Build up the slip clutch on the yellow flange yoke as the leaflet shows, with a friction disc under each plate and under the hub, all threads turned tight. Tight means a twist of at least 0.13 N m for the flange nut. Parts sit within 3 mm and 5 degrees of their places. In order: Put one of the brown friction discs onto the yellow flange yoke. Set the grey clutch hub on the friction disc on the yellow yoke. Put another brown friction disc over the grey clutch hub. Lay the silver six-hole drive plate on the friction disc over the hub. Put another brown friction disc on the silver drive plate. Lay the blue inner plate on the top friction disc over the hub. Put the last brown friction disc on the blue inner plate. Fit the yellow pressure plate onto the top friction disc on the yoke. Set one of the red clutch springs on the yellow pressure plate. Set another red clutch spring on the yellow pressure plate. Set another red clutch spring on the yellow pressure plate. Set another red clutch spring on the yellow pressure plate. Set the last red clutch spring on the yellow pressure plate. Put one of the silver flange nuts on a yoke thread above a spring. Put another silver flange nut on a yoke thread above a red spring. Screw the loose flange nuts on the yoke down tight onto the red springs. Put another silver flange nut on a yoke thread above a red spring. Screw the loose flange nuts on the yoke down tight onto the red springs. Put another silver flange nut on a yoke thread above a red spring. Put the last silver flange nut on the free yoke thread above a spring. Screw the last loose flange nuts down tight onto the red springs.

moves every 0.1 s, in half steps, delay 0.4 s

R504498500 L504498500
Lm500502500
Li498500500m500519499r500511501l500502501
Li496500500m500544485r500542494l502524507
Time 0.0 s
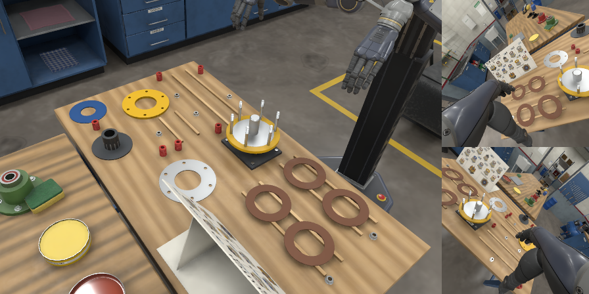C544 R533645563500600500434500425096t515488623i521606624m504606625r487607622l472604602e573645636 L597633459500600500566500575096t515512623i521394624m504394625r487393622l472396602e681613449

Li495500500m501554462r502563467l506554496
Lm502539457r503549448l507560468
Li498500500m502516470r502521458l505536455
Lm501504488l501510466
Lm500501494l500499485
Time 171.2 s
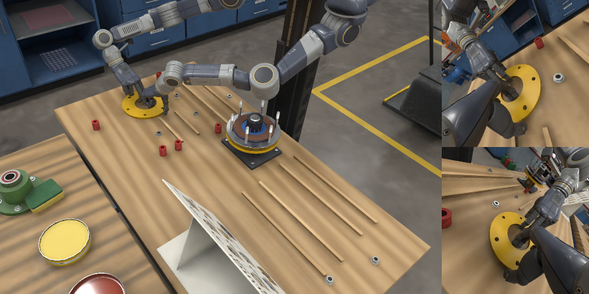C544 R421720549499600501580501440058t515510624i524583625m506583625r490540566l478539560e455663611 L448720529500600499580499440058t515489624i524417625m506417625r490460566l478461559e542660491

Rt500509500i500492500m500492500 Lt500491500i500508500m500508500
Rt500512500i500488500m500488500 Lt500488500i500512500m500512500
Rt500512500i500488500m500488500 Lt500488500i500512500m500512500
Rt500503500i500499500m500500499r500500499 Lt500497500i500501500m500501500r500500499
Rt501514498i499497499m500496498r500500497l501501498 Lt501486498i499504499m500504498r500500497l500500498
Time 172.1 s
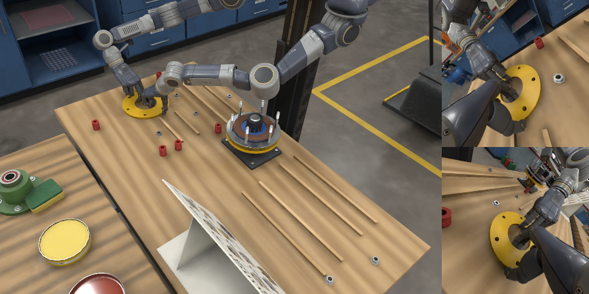C544 R421720549499600500580501440046t515515625i524577626m506577625r490540566l478539560e455663611 L448720529500600499580500440046t515484625i524423626m506423626r490460566l478461559e542660491

Ri499486498r500500497l500500498 Lr500500497l500500498
Rr500500497l500500498 Lm500515496r500500497l500500498
hold
R502504500500500500500r500501498l500501498 Lr500499497l500499498
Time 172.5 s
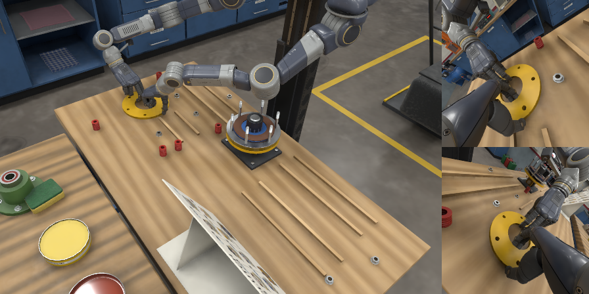C544 R421720549499600501580501440043t515517624i524576625m506576625r490540562l479539556e455663611 L448720529500600500580500440044t515481624i523423625m506423625r490460562l479460556e542660491

hold
hold
Rr500501499l500501499 L504502498r500499499l500499499
R502502500 L504500498
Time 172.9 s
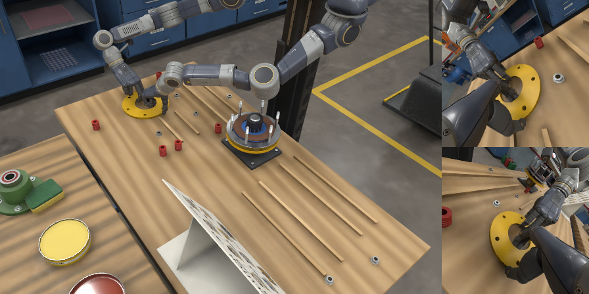C544 R421720549499600501580501440043t515517624i524576625m506576625r490540559l479539554e455663611 L448720529500600499580500440044t515482624i523423625m506423625r490460559l479460553e542660491

R502500500
Rt502528493r499501499l500501499 L504498500r499499499
R504498500 L504496500
R504494500 L504492500
R502484500 L504484500
R504472500 L504472500
R504454502 L504452500e495474488
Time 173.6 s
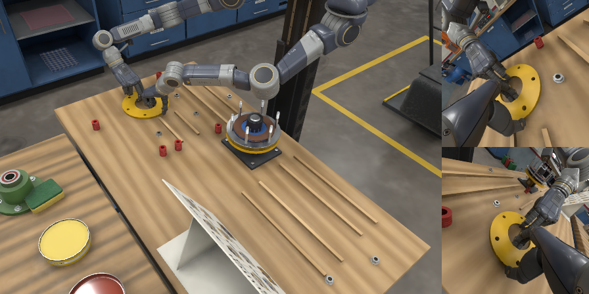C544 R421720549499600501580501440043t515517624i524576625m506576625r490541557l478542552e455663611 L448720529500600499580500440044t515482624i523423625m507423625r490458556l478458551e542660491

R510440499 L510438499
R525436488500496500500 L528432492500498500500
R542438475500494500500e492484503 L549438483500494500500
R564442462500490502500e494490500 L570444469500490500500
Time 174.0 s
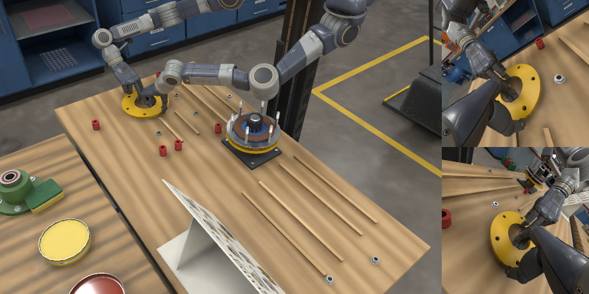C544 R421717549500600501580501440043t515517624i524576625m506576625r490542556l478542551e455663611 L448717529501600499580499440044t515482624i523423625m507423625r490458556l478458551e542659490

R577448453500488502500e495496492 L586448464502488500500
R583452449500488500500e493496482 L592450462500488500500
R583452449500488500500e490496477 L592450464500488500500
R583452451500488500500e488494471 L590450464500488500500
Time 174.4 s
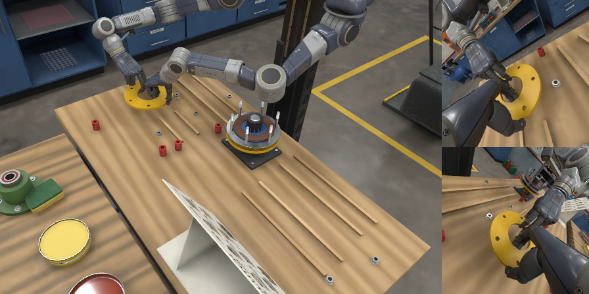C544 R427705545499600501582501443043t515517625i524576625m506576625r490542556l478542551e454659613 L455705526500600499582499443044t515482624i523423625m507423625r490458556l478458551e546655482

R583452451500488500500e484490465 L590450464500488500500
R583454449500486500500e483488457 L590450464500488500500e574490459
R583452449500486500500e483486451 L590450464500488498500e574488465
R583452449500488500500e482482445 L590450464500488498500e576488471
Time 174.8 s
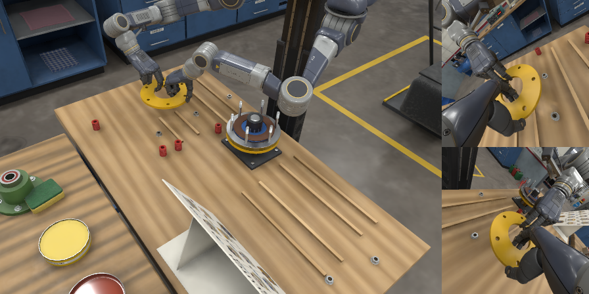C544 R445695533499600501587501451043t515517625i524576625m506576625r490542556l478542551e453659611 L474695517500600499587500451044t515482624i523423625m507423625r490458556l478458551e561655467

R583454449500488500500e482480439 L590452464500488500500e579490475
R583452449500488500500e484478431 L588452464500488500500e581488481
R585454448500488500500e489476425 L588452464500488498500e581488485
R585460446500486500500e493474420 L590456462500488498500e588494492
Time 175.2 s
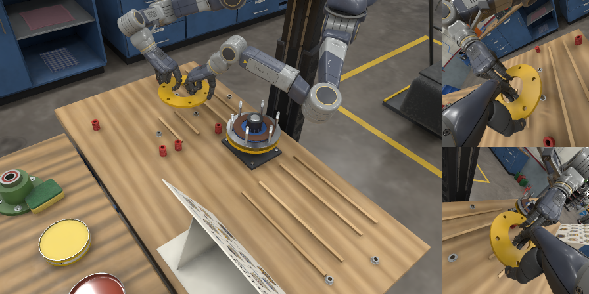C544 R463686522499600501592501460043t515518625i524576626m506576625r490542556l478542551e450657602 L493686508500600499592500460044t515482624i523423625m507423626r490458556l478458551e579654458

R587466444500486500500e498476414 L592466460500488500500e596498502
R588478442500488500500e506480411 L592476460500488500500e603504511
R588488442498488500500e514484411 L591486458500488500500e606512525
R588494442498486502500e522486408 L591492458500486500500e607518537
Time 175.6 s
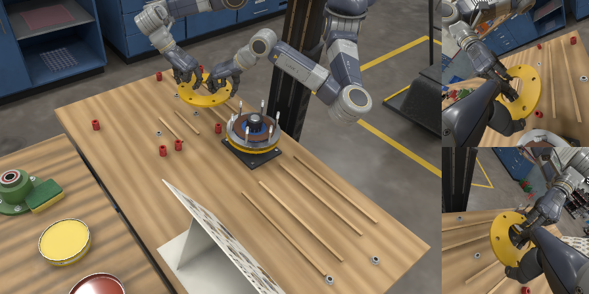C544 R481677511500600501595501469043t515517625i524576626m506576625r490542556l478542551e447652588 L512676500500600499595500469044t515482624i523423625m507423626r490458556l478458551e597652453

R588496442500486502500e528486406 L590494460500486498500e603522545
R585498444500488500500e534486412 L586494462500488498500e594520552
R575498449498488500500e537488423 L576496465500488500500e582518557
R554512462498492500500t501512496i499491498m500491499r500501499e531494446 L557510476500492498500t502481494i500510498m499512497r500499500e555518549
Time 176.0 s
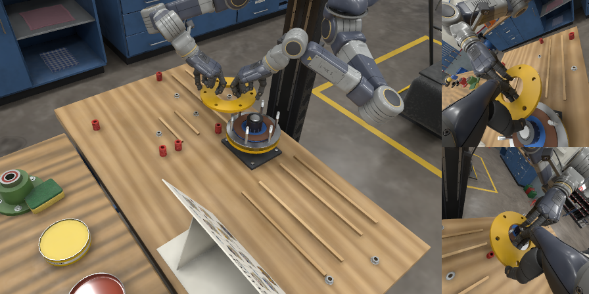C544 R497674499500600501597500478043t515517625i524576626m506576625r490542556l478542551e448648570 L530673491500600499597500477044t515482624i523423625m507423626r490458556l478458551e620653456

R533518478500494500500t498482506i501506502m501507504r500498507l501498506 L533518486500494498500t498517506i501494503m500494504r501502510l501503508e534516536
R513514491 L512514493
Li501493502
R498502504r500500502
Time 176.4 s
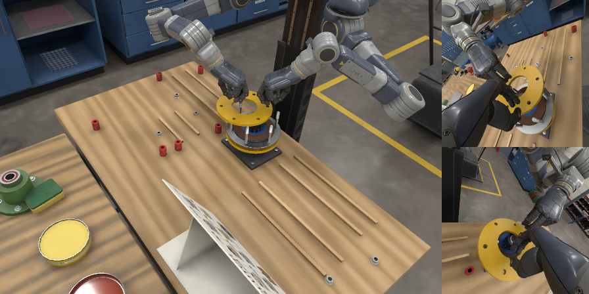C544 R517673486499600500599501488003t517544618i523563623m506562621r490542556l478542551e455645551 L550673482499600499599501488005t517457618i522438623m506437621r490458556l478458551e641658469

Rr500500502l500500502 L500498504t500502500l500500501
hold
Rt500495500i500504500m500504500r500500502 L500498502t500503500i500497500m500497500
R496496506500504500500t500487500i500512500m500512500l500499501 L496498502500504500500t500511500i500489500m500489500
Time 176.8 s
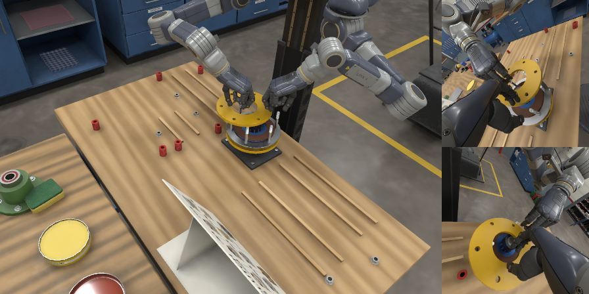C544 R520676484499600501600501490028t515526624i524569625m506569625r490540563l479540557e458645547 L553675480500600499599500490029t515475625i524431625m506431626r491460566l479461559e646661474

R493492512500508500500t500486500i500513500m500513500 L490496503500508500500t501514500i500487500m500487500
R489488519500514500500 L484492503500514500500i500490500
R485488521498518500500 L480492503500518500500
R485492523498520500500l501500500 L478496503500518500500
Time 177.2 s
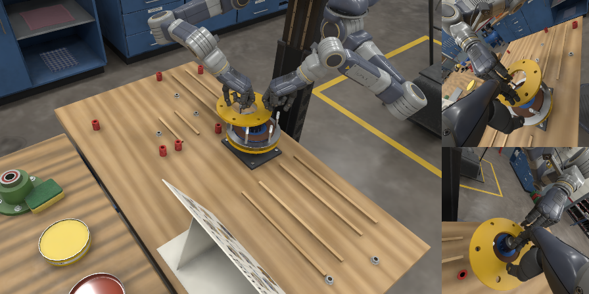C544 R520676484499600501599501490034t515522624i524572625m507572625r490540565l478540559e458645547 L553675480500600499599500489034t514477625i524429625m506428626r491460566l479461560e646661474

R486496525500520498500 L480498503500518500500
R485498523500518498500 L480498503500520500500
R485498523500518500500 L480498503500520500500
R485498523500520500500 L480498503500518500500
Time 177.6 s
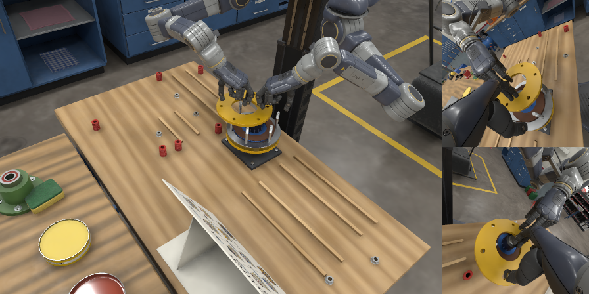C544 R517674487499600500598501479058t515510624i524583625m507583625r490540566l478539559e455645552 L549674480500600499598500478058t515490625i524417625m506417626r491460566l479461560e642659470

R485498521498518500500e486498535 L482498501500518500500
R489500517498514500500 L486498503500514500500
R493500512500510500500 L490500503500510500500
hold
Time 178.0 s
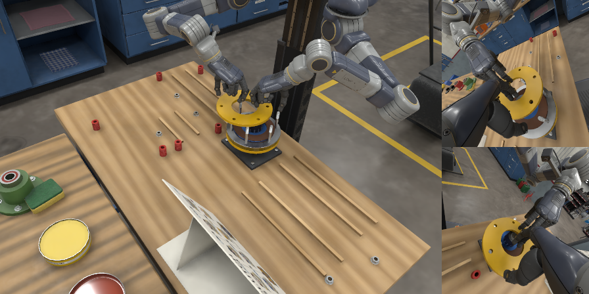C544 R514674492500600500594501466058t515510624i524583625m507583625r490540566l479539559e451647559 L545674480500600500594500466058t515490625i524417625m506417626r491460566l479461560e637658466

R500498504
hold
hold
hold
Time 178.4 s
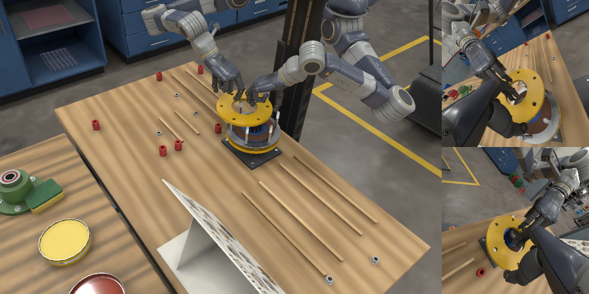C544 R512674495500600500589500455058t515510624i524583625m507583625r490540566l479539559e449647566 L542674480501600500589499455058t515490625i524417625m506417626r491460566l479461560e632657463

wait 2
R498500502 L498498504
hold
R498500504 L498500504
hold
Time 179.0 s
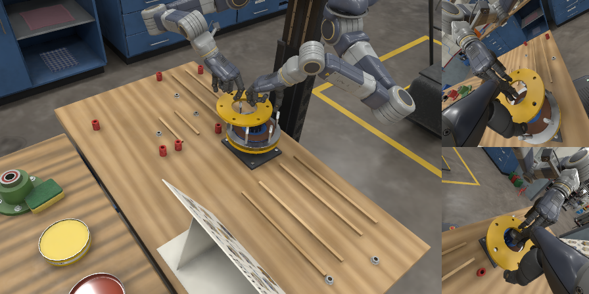C544 R512674495500600500590500455058t515510624i524583625m507583625r490540566l479539559e449647566 L542674480500600500589500455058t515490625i524417625m506417626r491460566l479461560e632658463

hold
R502500502
R502506502 L502506500
R504514500 L502514500
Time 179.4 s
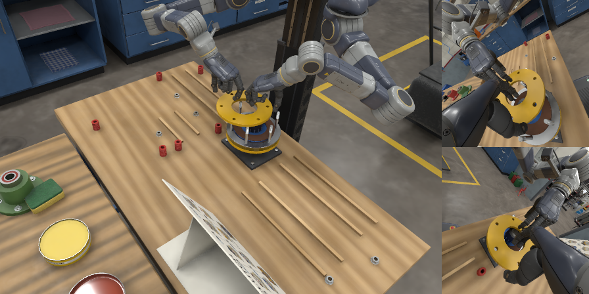C544 R511674495500600500590500455058t515510624i524583625m507583625r490540566l479539559e449647566 L542674480500600500589500455058t515490625i524417625m506417626r491460566l479461560e632657463

R502522500 L502522500
R502528500 L502528500500500502500e511518513
R502524502 L502524502e509512511
R502518502 L502516502
L502508502
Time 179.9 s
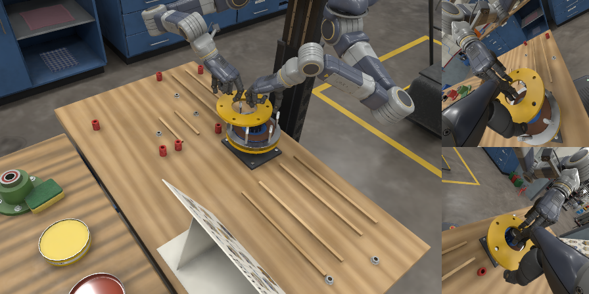C544 R512676495500600500590500455058t515510624i524583625m507583625r490540566l479539559e449648566 L542676480500600500589500455058t515490625i524417625m506417626r491460566l479461560e632659463

hold
L500500502
hold
Rt500505500i500496500m500496500 Lt500495500i500504500m500505500
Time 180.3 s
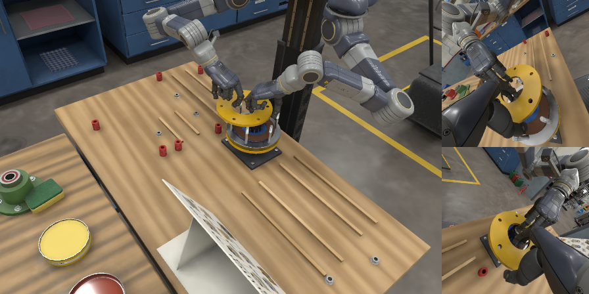C544 R512681495500600500590500456058t515510624i524583625m507583625r490540566l479539559e450652567 L542681480499600500589500455058t515490625i524417625m506417626r491460566l479461560e634662466

Rt500512500i500488500m500488500 Lt500487500i500512500m500512500
Rt500512500i500488500m500488500 Li500512500m500512500
Rt501500500i500501500m499500500 Lt500499499i500499499m500501499
R498500504t501509498i499497499m499497498r500500499l500500499 Lt500490498i499503499m500504498r499500498l500500498
Rt502520496i499492498m499492497r500500497l500500497 Lt501479495i499508498m500509496r500500497l501500497
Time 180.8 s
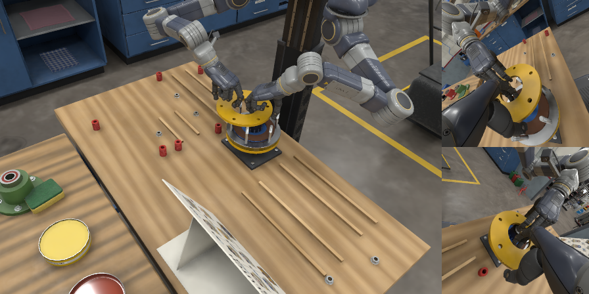C544 R512681495500600500590500455056t515511624i524582625m507582625r490540566l479539559e450652567 L542682480500600500589500455056t515489625i524418625m506418626r491460566l479461560e634662466

Rt502526494i499487498m500487496 Lt502474494i499512498m500513496r500500497
Rr500500497l501501497 Lr500500497l501499497
Rt502526494i499484498m500485497r500500497 Lt502473494i499514498m499516496r500500497
Rl501501498 Lr500500497l500500498
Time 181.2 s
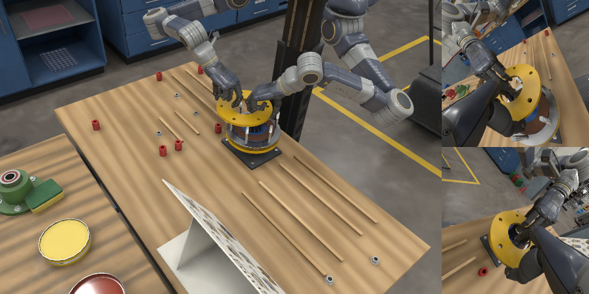C544 R512681495500600500590500456046t515517624i524578625m506578625r490540565l479539559e450652567 L542682480500600500589500455046t515483624i524422625m506422625r490460565l479461559e634662466

Ri499485497m499485496r500500497l500500498 Lr500500497l500500498
hold
Rr500501497l500500498 Lr500499497l500499498
hold
